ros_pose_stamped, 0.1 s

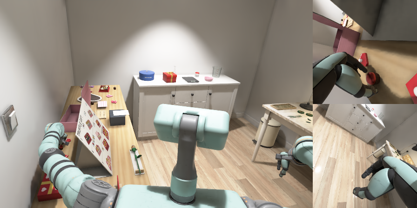R 333 -441 1022, 0 0 -100, 95 -30 0, 16, tips 13 20 104, 13 59 105, 5 37 62. L 664 618 827, 3 34 -94, -100 8 0, 24, tips 13 -14 105, 13 -64 105, 5 -37 62. Base. Camera -287 91 1565, 91 -2 -41, 1 -100 7
right_pose: {position: {x: 0.3331, y: -0.4409, z: 1.0224}, orientation: {x: -0.805, y: -0.593, z: 0.000, w: 0.002}}
right_gripper: {position: 0.0158}
right_thumb: {thumb_x: 0.0129, thumb_y: 0.0196, thumb_z: 0.1045}
right_index: {index_x: 0.0129, index_y: 0.0592, index_z: 0.1053}
right_middle: {middle_x: 0.0052, middle_y: 0.0369, middle_z: 0.0623}
left_pose: {position: {x: 0.6638, y: 0.6177, z: 0.8272}, orientation: {x: -0.669, y: 0.723, z: 0.116, w: 0.127}}
left_gripper: {position: 0.0236}
left_thumb: {thumb_x: 0.0128, thumb_y: -0.0143, thumb_z: 0.1046}
left_index: {index_x: 0.0126, index_y: -0.0643, index_z: 0.1055}
left_middle: {middle_x: 0.0053, middle_y: -0.0365, middle_z: 0.0623}
base: {forward: 0.0000, left: 0.0000, turn_left: 0.000}

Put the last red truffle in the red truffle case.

right_pose: {position: {x: 0.3331, y: -0.4411, z: 1.0223}, orientation: {x: -0.805, y: -0.593, z: -0.001, w: 0.002}}
right_gripper: {position: 0.0161}
right_thumb: {thumb_x: 0.0131, thumb_y: 0.0193, thumb_z: 0.1045}
right_index: {index_x: 0.0128, index_y: 0.0592, index_z: 0.1053}
right_middle: {middle_x: 0.0052, middle_y: 0.0370, middle_z: 0.0625}
left_pose: {position: {x: 0.6645, y: 0.6181, z: 0.8250}, orientation: {x: -0.669, y: 0.723, z: 0.116, w: 0.127}}
left_gripper: {position: 0.0242}
left_thumb: {thumb_x: 0.0123, thumb_y: -0.0137, thumb_z: 0.1049}
left_index: {index_x: 0.0126, index_y: -0.0644, index_z: 0.1055}
left_middle: {middle_x: 0.0053, middle_y: -0.0368, middle_z: 0.0628}
